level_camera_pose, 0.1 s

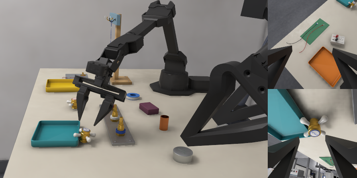R -105 312 710, -28 82 -49, 95 18 -24, 42. L 75 97 223, -54 77 34, 59 6 80, 66. Camera 374, 2 29 96, 100 -6 0
R474578428472582451595518476042 L519524306446577534559506580066

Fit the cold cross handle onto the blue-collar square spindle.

R474579427471582451595518476042
